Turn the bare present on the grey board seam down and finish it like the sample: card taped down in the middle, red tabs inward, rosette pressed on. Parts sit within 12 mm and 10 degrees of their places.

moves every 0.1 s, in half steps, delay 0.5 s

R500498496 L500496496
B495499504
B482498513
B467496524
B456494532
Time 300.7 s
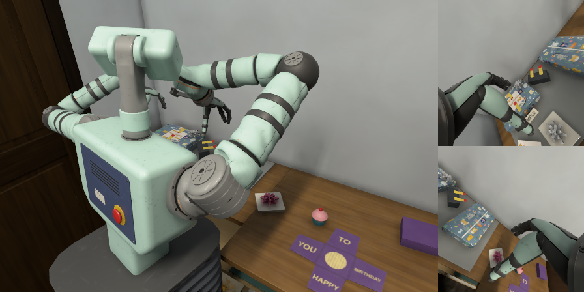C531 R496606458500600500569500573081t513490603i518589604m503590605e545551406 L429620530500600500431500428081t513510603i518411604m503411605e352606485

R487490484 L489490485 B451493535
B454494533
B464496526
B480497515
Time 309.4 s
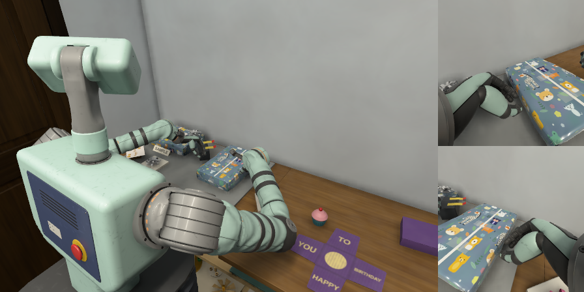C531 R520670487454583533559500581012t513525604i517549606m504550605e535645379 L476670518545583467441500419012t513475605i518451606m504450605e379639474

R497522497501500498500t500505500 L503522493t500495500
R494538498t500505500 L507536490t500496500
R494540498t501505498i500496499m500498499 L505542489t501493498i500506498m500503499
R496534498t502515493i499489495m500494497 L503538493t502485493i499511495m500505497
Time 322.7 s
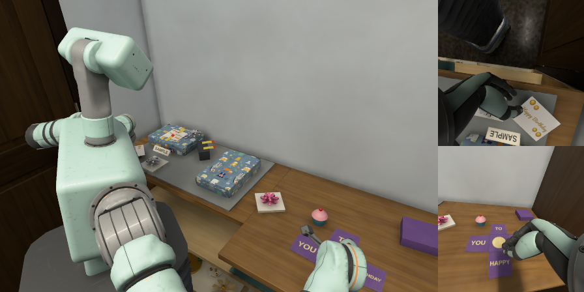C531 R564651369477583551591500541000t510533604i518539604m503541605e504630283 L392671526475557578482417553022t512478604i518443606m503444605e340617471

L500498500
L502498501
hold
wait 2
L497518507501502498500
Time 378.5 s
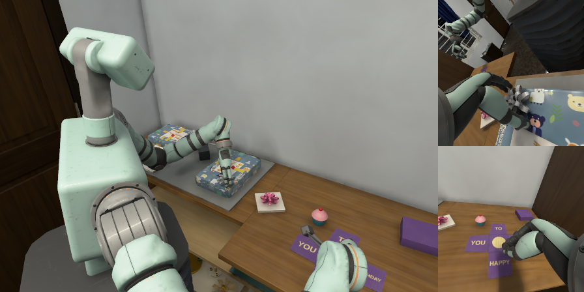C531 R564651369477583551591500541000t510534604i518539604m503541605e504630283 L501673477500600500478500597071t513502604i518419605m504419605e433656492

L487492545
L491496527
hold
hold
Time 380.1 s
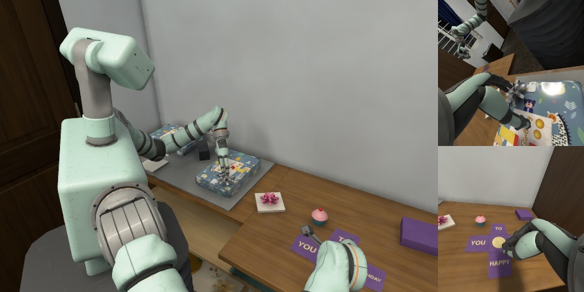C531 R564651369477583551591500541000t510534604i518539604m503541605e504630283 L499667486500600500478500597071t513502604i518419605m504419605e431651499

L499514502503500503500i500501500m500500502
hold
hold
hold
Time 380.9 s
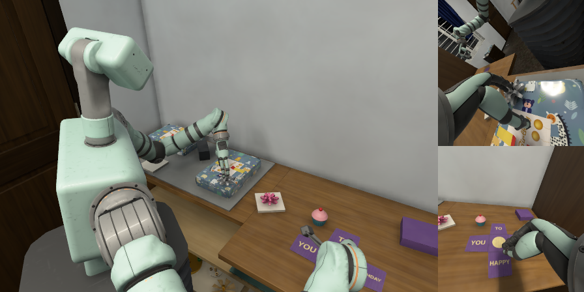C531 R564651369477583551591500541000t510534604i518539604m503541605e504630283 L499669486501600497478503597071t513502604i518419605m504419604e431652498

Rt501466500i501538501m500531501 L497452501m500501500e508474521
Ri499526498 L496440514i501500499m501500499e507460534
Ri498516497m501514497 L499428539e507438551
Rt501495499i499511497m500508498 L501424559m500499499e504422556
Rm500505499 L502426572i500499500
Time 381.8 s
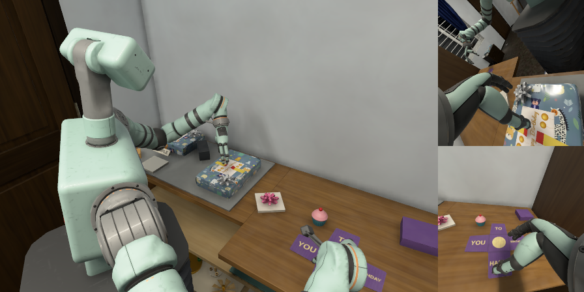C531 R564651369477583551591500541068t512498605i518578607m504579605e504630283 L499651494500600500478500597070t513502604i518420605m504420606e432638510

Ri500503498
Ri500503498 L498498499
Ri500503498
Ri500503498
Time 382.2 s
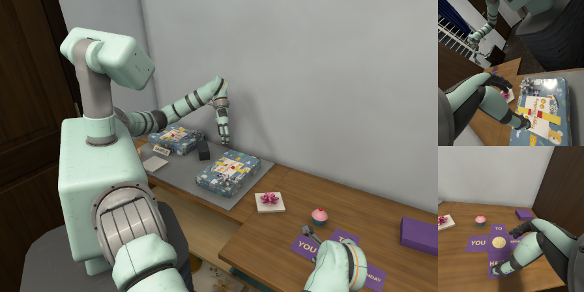C531 R564651369477583551591500541070t512498604i518580607m503581605e504630283 L500640504500600500478500597071t513502604i518419605m503419606e432625516

Ri500504498
Ri500504498
hold
hold
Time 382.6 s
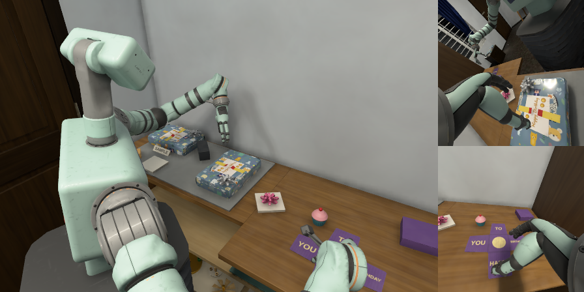C531 R564651369477583551591500542070t512498604i517580607m503581605e504630283 L500640505500600500478500597071t513502604i518419605m503419606e432624517

hold
hold
hold
hold
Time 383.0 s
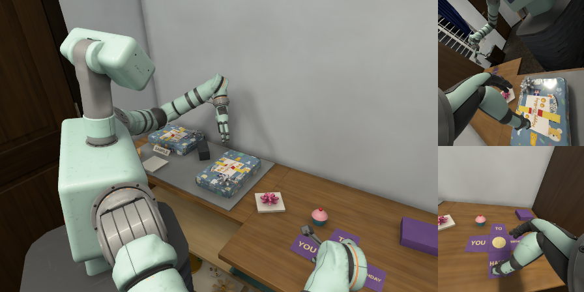C531 R564651369477583551591500542070t512498604i517580607m503581605e504630283 L500640505500600500478500597071t513502604i518419605m503419606e432624516

done
